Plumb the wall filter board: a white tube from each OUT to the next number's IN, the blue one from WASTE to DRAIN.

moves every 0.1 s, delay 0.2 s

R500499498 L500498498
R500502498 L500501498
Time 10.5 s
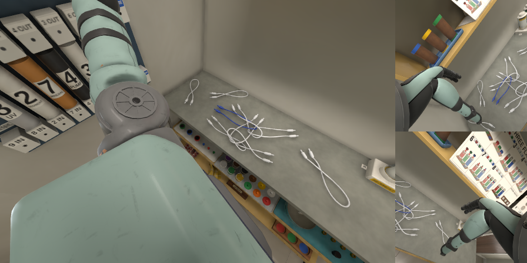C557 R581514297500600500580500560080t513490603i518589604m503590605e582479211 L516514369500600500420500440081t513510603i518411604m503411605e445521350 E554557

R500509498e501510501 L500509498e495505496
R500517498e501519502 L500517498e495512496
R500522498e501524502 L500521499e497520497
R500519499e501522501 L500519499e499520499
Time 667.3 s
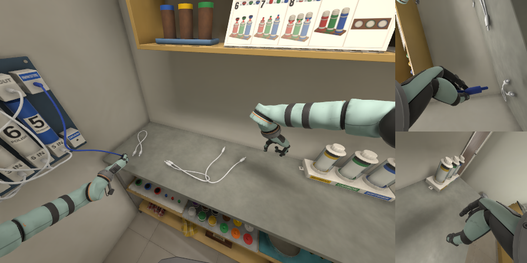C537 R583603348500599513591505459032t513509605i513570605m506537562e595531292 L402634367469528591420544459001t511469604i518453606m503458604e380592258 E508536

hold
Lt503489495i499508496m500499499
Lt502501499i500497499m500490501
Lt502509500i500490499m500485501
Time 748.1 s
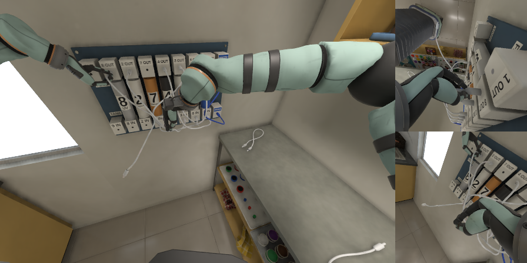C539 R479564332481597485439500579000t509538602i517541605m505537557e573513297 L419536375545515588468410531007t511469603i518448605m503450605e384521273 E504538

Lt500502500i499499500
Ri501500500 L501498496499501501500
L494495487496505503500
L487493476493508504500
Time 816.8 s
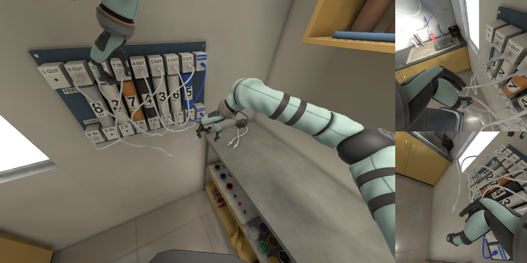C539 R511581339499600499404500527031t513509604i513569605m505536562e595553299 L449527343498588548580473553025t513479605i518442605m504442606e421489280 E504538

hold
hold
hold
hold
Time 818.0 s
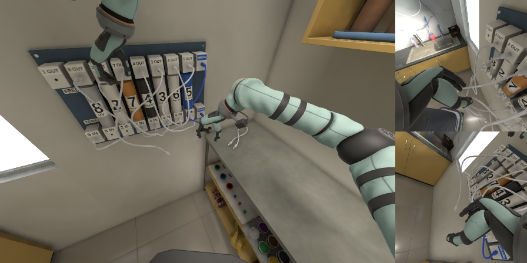C539 R511581339499600499404500527031t513509604i513569605m505536562e595553299 L449527343498588548580473553025t513479605i518442605m504442606e421489280 E504538

hold
hold
hold
hold
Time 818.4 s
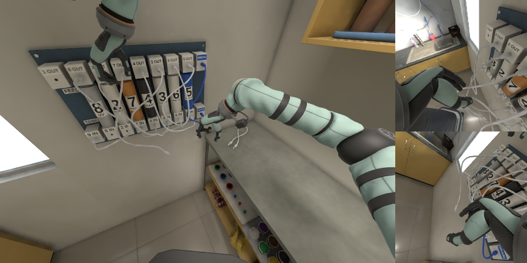C539 R511581339499600499404500527031t513509604i513569605m505536562e595553299 L449527343498588548580473553025t513479605i518442605m504442606e421489280 E504538

hold
hold
hold
hold
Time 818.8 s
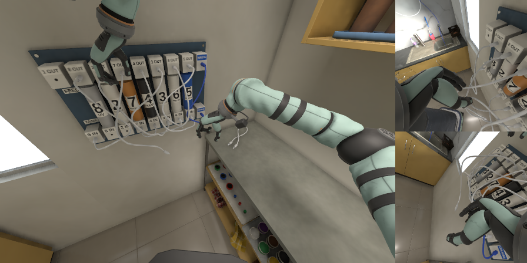C539 R511581339499600499404500527031t513509604i513569605m505536562e595553299 L449527343498588548580473553025t513479605i518442605m504442606e421489280 E504538

hold
hold
B498503500
B492513500
B485526499
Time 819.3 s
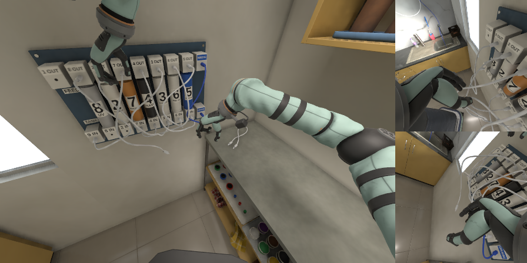C539 R511581339499600499404500527031t513509604i513569605m505536562e595553299 L449527343498588548580473553025t513479605i518442605m504442606e421489280 E504538

B478537499
B474544499
B473546499
B474543499
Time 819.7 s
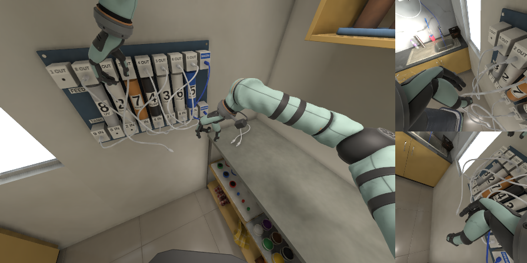C540 R509581338498600498404499527031t513509604i513569605m505536562e591552298 L447527342497588548580474554025t513479605i518442605m504442606e416489278 E504538

B478536499
B485525500
B494512500
hold
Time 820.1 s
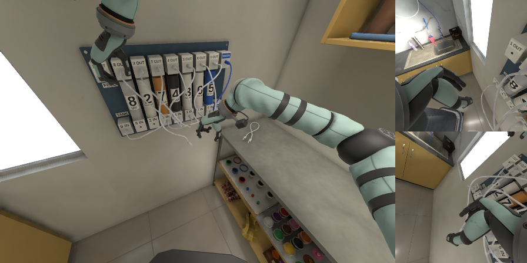C539 R512580340500600499404500527031t513509604i513569605m505536562e599553301 L449528344499587548580472553025t513479605i518442605m504442606e425489282 E504538

hold
hold
hold
hold
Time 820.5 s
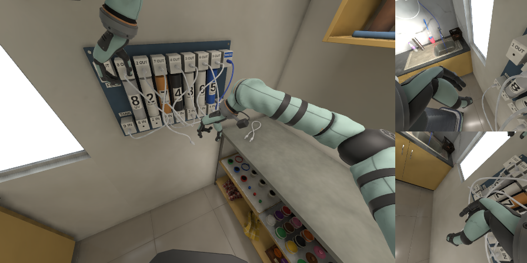C539 R512581340499600498404499527031t513509604i513569605m505536562e596553299 L449528344497588548580473553025t513479605i518442605m504442606e422489281 E504538

R496497496
hold
hold
hold
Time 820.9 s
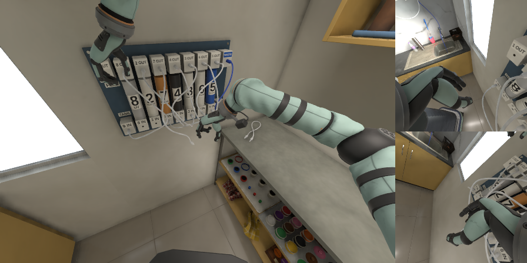C539 R511580339499600499404500527031t513509604i513569605m505536562e596553299 L449527343498588548580472553025t513479605i518442605m504442606e422489280 E504538

L503514496498496491500
L501528490497492481500
L498533489496491477500
L498534489496490477500
